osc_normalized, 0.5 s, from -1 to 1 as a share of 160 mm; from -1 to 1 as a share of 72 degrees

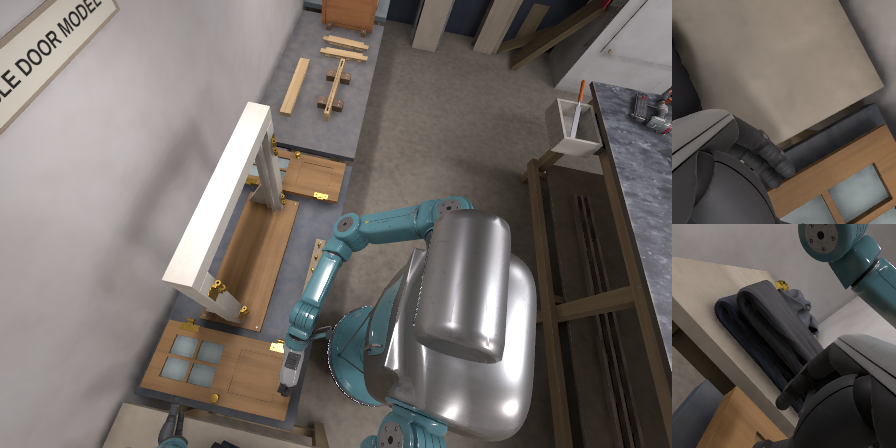R 325 239 110, 9 38 -92, -12 92 37, 19, tips 15 23 125, 15 71 125, 6 43 74. L 570 392 141, 47 -70 -54, 4 -59 80, 46, tips 15 -17 124, 21 -77 126, 4 -78 125. Base. Camera 269 191 1098, 9 -44 -89, -94 -34 7

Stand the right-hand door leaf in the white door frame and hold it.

[-0.004, 0.005, -0.018, 0.000, -0.002, 0.003, 0.59, 0.000, 0.000, 0.000, 0.000, 0.000, 0.000, 0.000, 0.000, 0.000, 0.001, 0.003, -0.006, 0.000, 0.000, 0.000, 0.03, 0.000, 0.000, 0.000, 0.000, 0.000, 0.000, 0.000, 0.000, 0.000, 0.000, 0.000, 0.000]
